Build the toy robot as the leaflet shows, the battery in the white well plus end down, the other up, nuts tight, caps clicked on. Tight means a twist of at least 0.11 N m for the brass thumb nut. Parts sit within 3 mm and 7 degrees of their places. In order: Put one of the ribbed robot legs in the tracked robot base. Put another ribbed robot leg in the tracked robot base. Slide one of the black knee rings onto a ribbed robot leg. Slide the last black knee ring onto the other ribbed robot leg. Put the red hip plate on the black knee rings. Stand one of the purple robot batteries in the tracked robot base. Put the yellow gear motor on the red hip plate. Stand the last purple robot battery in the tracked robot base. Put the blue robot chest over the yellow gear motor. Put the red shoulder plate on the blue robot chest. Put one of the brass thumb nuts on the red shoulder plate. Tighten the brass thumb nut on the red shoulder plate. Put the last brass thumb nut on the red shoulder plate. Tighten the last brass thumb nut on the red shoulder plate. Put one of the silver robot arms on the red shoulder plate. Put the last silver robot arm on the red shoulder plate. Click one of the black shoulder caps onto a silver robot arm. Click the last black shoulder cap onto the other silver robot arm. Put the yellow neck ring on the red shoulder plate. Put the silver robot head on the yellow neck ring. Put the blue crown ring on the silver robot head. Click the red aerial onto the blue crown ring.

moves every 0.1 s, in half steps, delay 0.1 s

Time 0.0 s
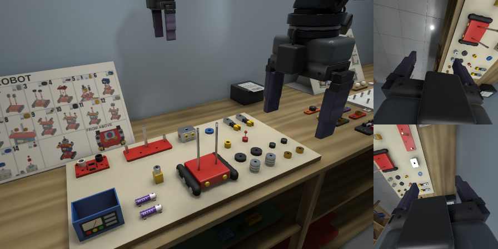C528 R481525444500600500455500589094e566483465 L543546332500600500455500589094e632485350

hold
B500501498
B501503494
B503507488
B505511482
B506514475
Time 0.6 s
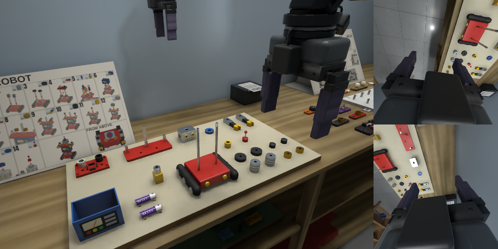C528 R482525446500600500457500590094e568483464 L541546333500600500457500590094e631485348

B507517469
B509521464
B510524459
B511526454
B513529449
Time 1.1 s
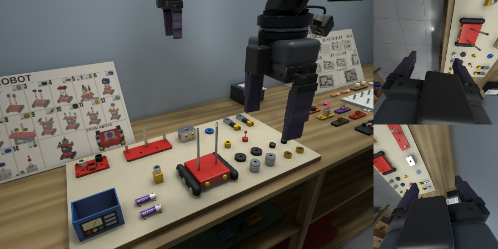C528 R488525453500600500470500595094e575483460 L532546333500600500470500595094e623485337

B514532444
B515534439
B517536435
B518538432
B519540429
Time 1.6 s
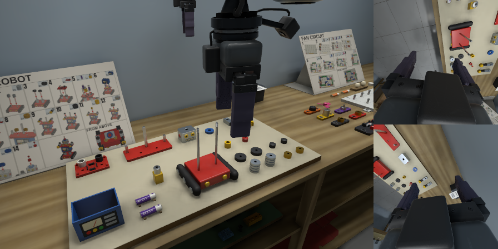C528 R501525464500600500493500600094e587483450 L515546337500600500493500600094e606485320

B519541426
B520543423
B521544421
B521545419
B522545418
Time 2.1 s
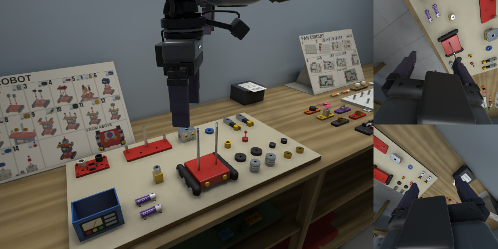C528 R521525472500600500522500597094e598483434 L497546346500600500522500597094e579485304

B522545418
B522546418
B522546418
B522546418
B521545419
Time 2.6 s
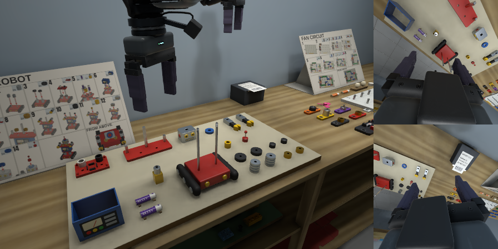C528 R543525474500600500552500585094e605483414 L481546363500600500552500585094e545485297

B521544420
B520543423
B519541425
B519540428
B518539431
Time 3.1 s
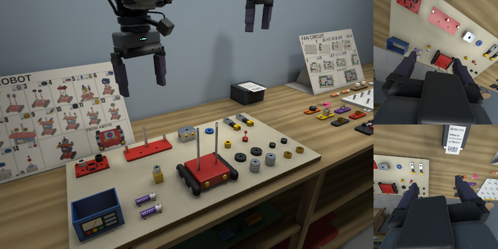C528 R565525470500600500575500566094e606483393 L472546382500600500575500566094e513485300

B517537435
B516534439
B514532443
B513529447
B512527452
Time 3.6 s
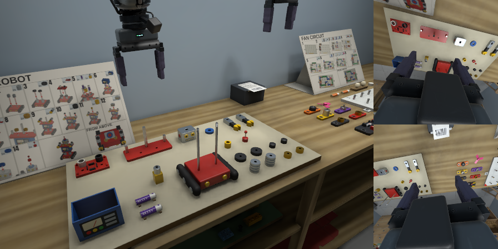C528 R580525462500600500589500546094e601483377 L468546399500600500589500546094e488485310

B510524458
B509521463
B508518469
B506514474
B504511480
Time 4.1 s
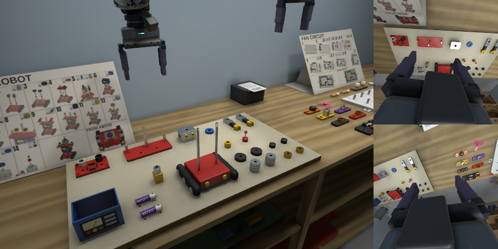C528 R588525455500600500595500532094e596483368 L468546410500600500595500532094e474485319

B503508486
B502505492
hold
hold
hold
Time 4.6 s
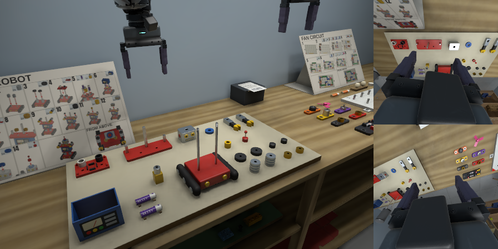C528 R590525453500600500596500528094e594483365 L469546412500600500596500528094e470485322

R500508500e500508500 L500508500e500508500
R500522500e500522500 L500522500e500522500
R500532500e500534500 L500532500e500534500
R500530500e500532500 L500530500e500532500
R500516500e500520500 L500516500e500520500
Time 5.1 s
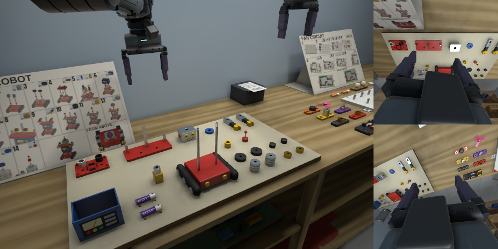C528 R590531453500600500596500529094e594487365 L469552412500600500596500528094e470490322

Re500506500
hold
R500502500
L500502500
hold
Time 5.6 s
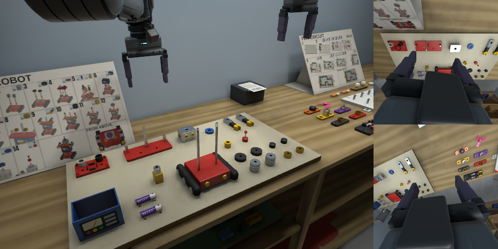C528 R590532453500600500596500528094e594490365 L469553412500600500596500528094e470492322

R494508487503500500500 L489510491500510500500
R484520470507498500500 L472524478500526500500
R470536448513496498500 L452538460500540500500
R464546435518496497500 L439550453500552500500
R461550427518494497500 L434556446500558500500
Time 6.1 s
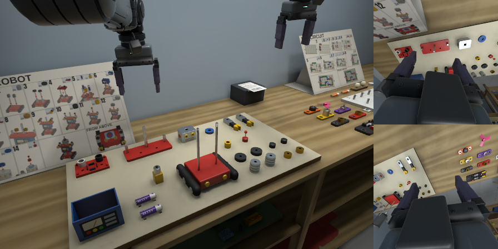C528 R585538445501600508595497530094e594492356 L461559407500600500600500505094e469493318

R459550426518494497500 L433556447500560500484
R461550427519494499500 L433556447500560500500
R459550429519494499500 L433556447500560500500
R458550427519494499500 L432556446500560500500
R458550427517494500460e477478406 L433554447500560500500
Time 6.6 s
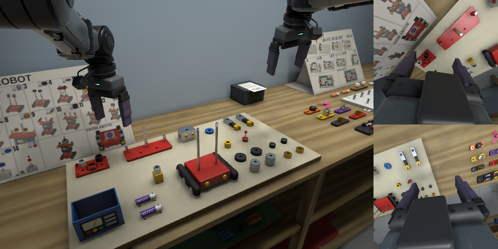C528 R574552425502597525593489534094e592492328 L442576392500600500586500448090e461493310

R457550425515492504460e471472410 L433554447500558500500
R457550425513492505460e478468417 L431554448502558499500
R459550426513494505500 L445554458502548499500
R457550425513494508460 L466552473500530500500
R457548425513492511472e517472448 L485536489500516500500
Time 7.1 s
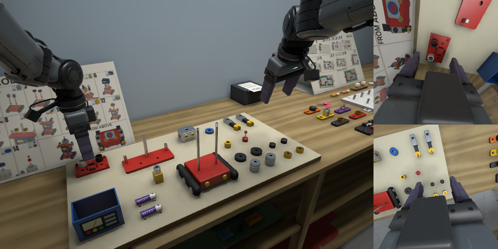C528 R561566404497592538591487538063e587484304 L425591379500600500549500413078e443489307

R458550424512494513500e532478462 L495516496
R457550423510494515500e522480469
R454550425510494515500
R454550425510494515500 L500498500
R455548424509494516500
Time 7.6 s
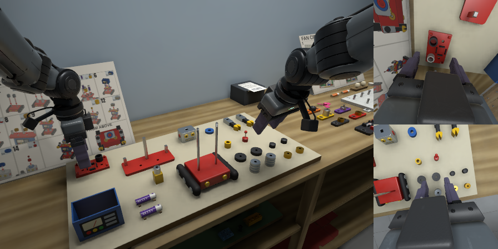C528 R549580383483586548590494542042e590478294 L423594378500600500545500411078e441488309

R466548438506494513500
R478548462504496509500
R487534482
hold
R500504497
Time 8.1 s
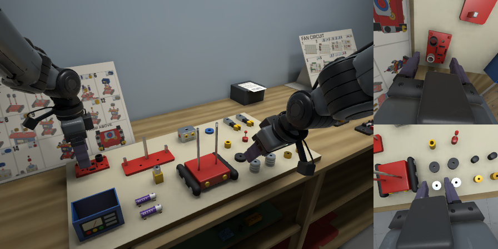C528 R541591371474582551589500545042e590478294 L424594378500600500545500411078e441488309

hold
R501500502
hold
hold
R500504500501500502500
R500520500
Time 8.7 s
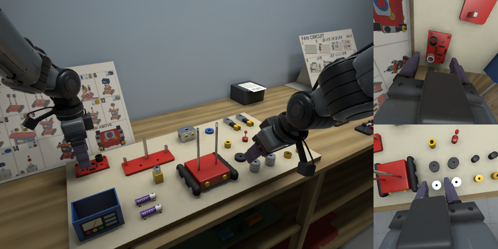C528 R542592371474582551589500545042e590478294 L424594378500600500545500411078e441488309

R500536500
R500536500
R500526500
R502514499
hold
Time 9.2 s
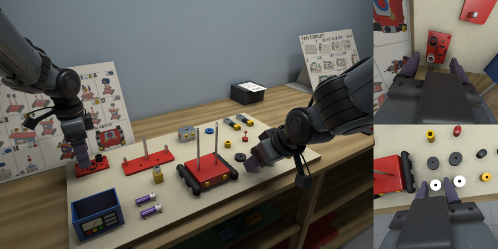C528 R542599371474582552589500545042e588481299 L424594378500600500545500411078e441488309

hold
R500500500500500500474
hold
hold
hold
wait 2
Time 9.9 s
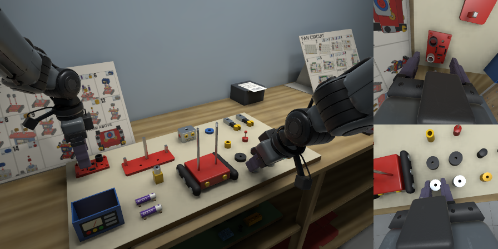C528 R542600371474582552589500545025e588482300 L424594378500600500545500411078e441488309

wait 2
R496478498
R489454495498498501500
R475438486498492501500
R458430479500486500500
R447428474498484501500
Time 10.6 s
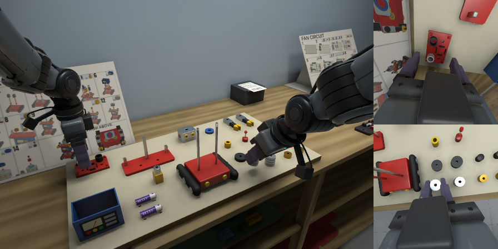C528 R539591370472582550588501548025e590478294 L424594378500600500545500411078e441488309

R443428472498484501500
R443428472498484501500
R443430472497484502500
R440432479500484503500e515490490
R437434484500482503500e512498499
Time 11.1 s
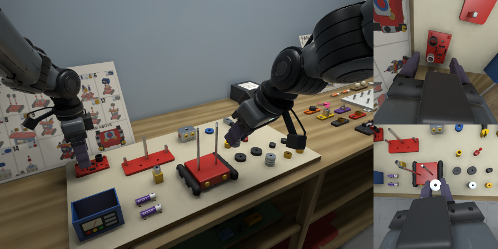C528 R523570362464583543579503561025e591470284 L424594378500600500545500411078e441488309

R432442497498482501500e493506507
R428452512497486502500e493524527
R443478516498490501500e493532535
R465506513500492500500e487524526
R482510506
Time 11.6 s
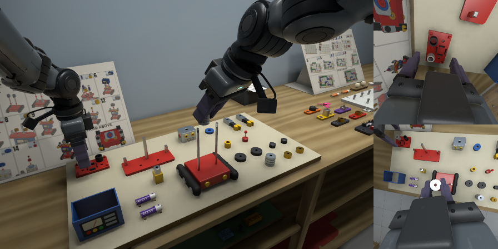C528 R506557362457583536570505572025e591474288 L423594378500600500545500411078e441488309

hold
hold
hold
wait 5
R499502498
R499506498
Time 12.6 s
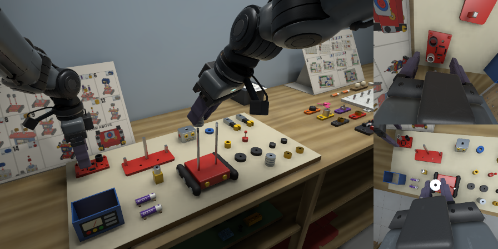C528 R503558363456582536568505573025e589475290 L424594378500600500545500411078e441488309

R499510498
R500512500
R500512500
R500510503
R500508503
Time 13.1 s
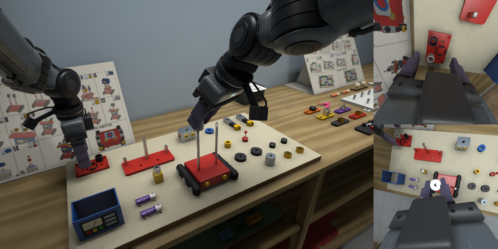C528 R503561363456583536569505573025e589476291 L424594378500600500545500411078e441488309

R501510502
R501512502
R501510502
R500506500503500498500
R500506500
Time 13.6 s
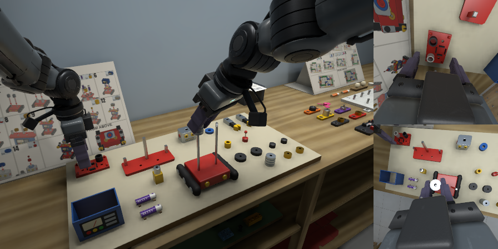C528 R503564363456582536568505573025e589477292 L424594378500600500545500411078e441488309

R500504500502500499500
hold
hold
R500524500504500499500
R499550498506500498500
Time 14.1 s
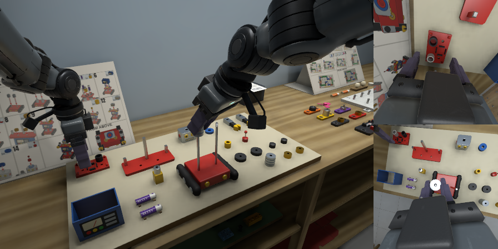C528 R503565363457582537568503573025e588477292 L424594378500600500545500411078e441488309

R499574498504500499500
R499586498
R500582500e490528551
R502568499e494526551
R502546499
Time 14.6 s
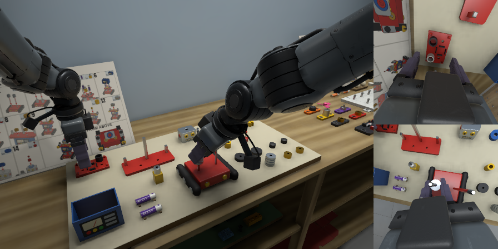C528 R503586363458581540569500573025e585483302 L424594378500600500545500411078e441488309

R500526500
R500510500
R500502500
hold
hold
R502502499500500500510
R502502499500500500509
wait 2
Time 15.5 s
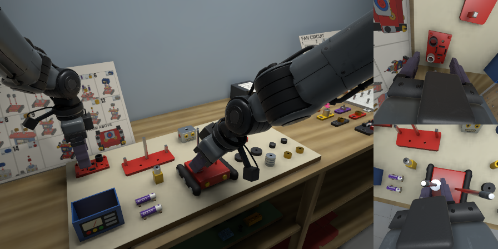C528 R503591363457581540568500573025e583485307 L424594378500600500545500411078e441488309

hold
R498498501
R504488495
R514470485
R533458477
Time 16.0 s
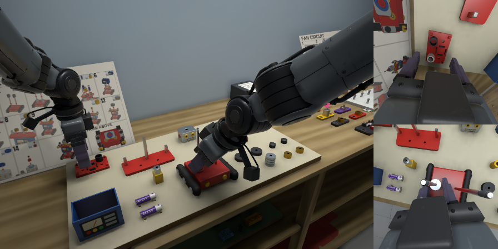C528 R503590362457581540568500573034e584485306 L423594378500600500545500411078e441488309

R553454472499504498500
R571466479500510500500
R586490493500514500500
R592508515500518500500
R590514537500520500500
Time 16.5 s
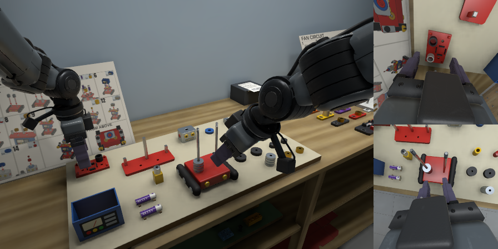C528 R520581357460582542573500568034e598478295 L424594378500600500545500411078e441488309

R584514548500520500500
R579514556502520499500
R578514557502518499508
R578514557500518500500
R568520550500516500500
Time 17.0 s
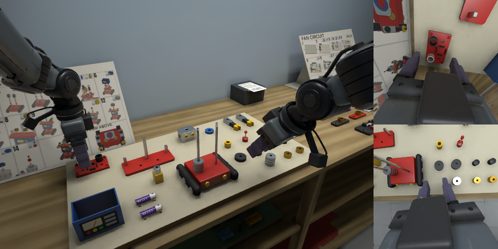C528 R543585369469582549584500554034e606477296 L424594378500600500545500411078e441488309

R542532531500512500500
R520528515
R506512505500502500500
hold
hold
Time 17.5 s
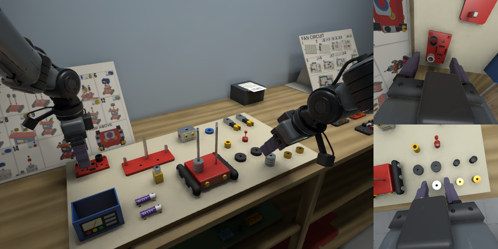C528 R554591377474582551589500546042e607480301 L424594378500600500545500411078e441488309

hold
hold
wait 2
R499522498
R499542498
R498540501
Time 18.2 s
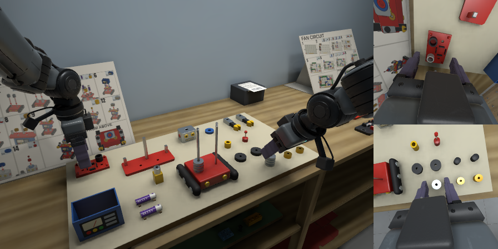C528 R554594377474582551589500546042e606481302 L424594378500600500545500411078e441488309

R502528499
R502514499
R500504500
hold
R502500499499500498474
